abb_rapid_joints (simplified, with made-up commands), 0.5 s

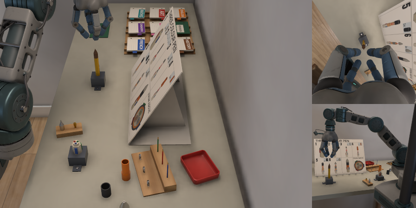R joints 20 -83 40 49 15 91 126, 455 359 212, 0 0 -100, 19 -98 0, 31, tips 0 -25 157, 25 0 157, 0 25 157, -25 0 157. Torso joints 547. Camera 433 -806 798, 16 77 -61, 98 -20 1
MoveAbsJ [20.5,-82.8,40.5,48.9,15.0,90.7,126.2], v10, fine, tool0;
g_MoveTo 30.7;
Set_thumb [0.0,-25.1,157.2];
Set_index [24.8,0.0,157.3];
Set_middle [0.0,24.6,157.3];
Set_ring [-24.8,0.0,157.3];
Set_torso [547.0];

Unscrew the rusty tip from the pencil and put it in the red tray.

MoveAbsJ [30.4,-94.7,53.3,36.9,26.6,89.6,134.3], v150, fine, tool0;
g_MoveTo 31.2;
Set_thumb [0.0,-25.2,157.2];
Set_index [25.2,0.0,157.5];
Set_middle [0.0,25.0,157.4];
Set_ring [-25.3,0.0,157.4];
